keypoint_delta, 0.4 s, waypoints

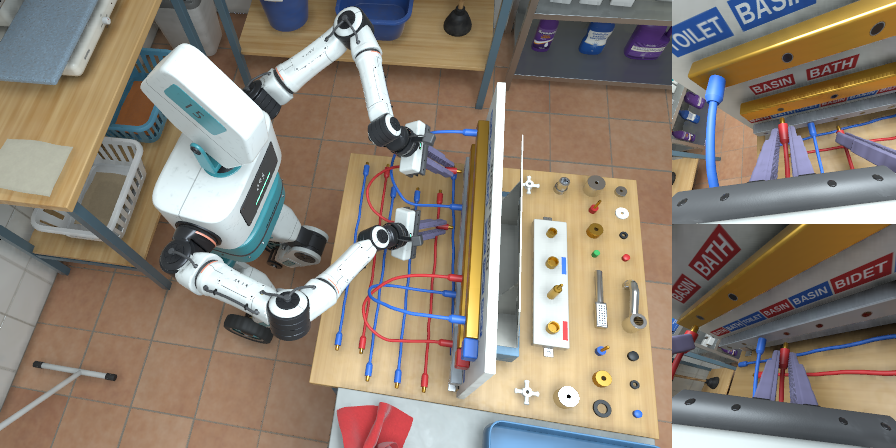R 180 1289 591, 71 59 38, -12 64 -76, 16. L 198 1176 707, 65 76 3, -17 18 -97, 16. Base. Camera 2159, -7 90 43, 100 8 0

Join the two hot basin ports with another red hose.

R515498497497510488501490512 L514500498504496515499502484 B500500500
